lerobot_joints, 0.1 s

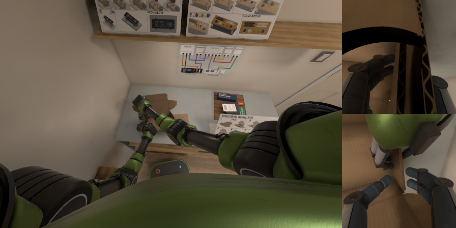R joints -36 32 51 -15 -95 -50, 542 128 110, 2 36 -93, 6 93 36, 24, tips 0 -20 145, 12 20 147, -12 21 147. L joints -25 -2 74 -56 -70 -31, 529 151 29, 62 0 -78, -1 100 0, 4, tips 0 7 142, 12 -13 145, -12 -14 146. Torso joints 758. Base. Camera 97 -11 965, 46 -9 -89, -18 -98 0
{"right_j1.pos": -36.1, "right_j2.pos": 32.2, "right_j3.pos": 50.9, "right_j4.pos": -14.5, "right_j5.pos": -95.2, "right_j6.pos": -49.9, "right_grip.pos": 19, "right_thumb_x.pos": 0.0, "right_thumb_y.pos": -20.5, "right_thumb_z.pos": 145.3, "right_index_x.pos": 11.5, "right_index_y.pos": 19.9, "right_index_z.pos": 147.0, "right_middle_x.pos": -11.5, "right_middle_y.pos": 20.5, "right_middle_z.pos": 146.7, "left_j1.pos": -24.6, "left_j2.pos": -1.9, "left_j3.pos": 74.2, "left_j4.pos": -56.2, "left_j5.pos": -70.4, "left_j6.pos": -31.2, "left_grip.pos": 3, "left_thumb_x.pos": 0.0, "left_thumb_y.pos": 7.0, "left_thumb_z.pos": 141.6, "left_index_x.pos": 11.5, "left_index_y.pos": -13.4, "left_index_z.pos": 145.2, "left_middle_x.pos": -11.5, "left_middle_y.pos": -14.1, "left_middle_z.pos": 145.8, "t1.pos": 758.3, "forward.pos": 0.0, "left.pos": 0.0, "turn_left.pos": 0.0}

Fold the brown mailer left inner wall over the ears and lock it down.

{"right_j1.pos": -35.9, "right_j2.pos": 32.6, "right_j3.pos": 49.1, "right_j4.pos": -14.5, "right_j5.pos": -93.8, "right_j6.pos": -49.7, "right_grip.pos": 19, "right_thumb_x.pos": 0.0, "right_thumb_y.pos": -20.8, "right_thumb_z.pos": 145.4, "right_index_x.pos": 11.5, "right_index_y.pos": 19.7, "right_index_z.pos": 147.0, "right_middle_x.pos": -11.5, "right_middle_y.pos": 20.4, "right_middle_z.pos": 146.8, "left_j1.pos": -24.7, "left_j2.pos": -1.8, "left_j3.pos": 74.2, "left_j4.pos": -56.2, "left_j5.pos": -70.6, "left_j6.pos": -31.2, "left_grip.pos": 0, "left_thumb_x.pos": 0.0, "left_thumb_y.pos": -3.0, "left_thumb_z.pos": 136.6, "left_index_x.pos": 11.5, "left_index_y.pos": -5.4, "left_index_z.pos": 142.2, "left_middle_x.pos": -11.5, "left_middle_y.pos": -3.1, "left_middle_z.pos": 141.7, "t1.pos": 758.3, "forward.pos": 0.0, "left.pos": 0.1, "turn_left.pos": 0.0}
